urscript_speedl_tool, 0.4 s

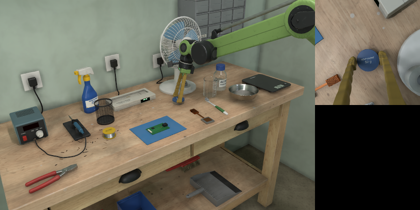R 75 606 1302, -24 97 -5, -20 0 98, 61. Camera 1517, -2 44 90, 100 4 0

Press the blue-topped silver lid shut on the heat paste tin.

speedl(in_tool([-0.004, -0.001, 0.011, 0.00, 0.01, 0.00]), a=5)
rq_move(122)
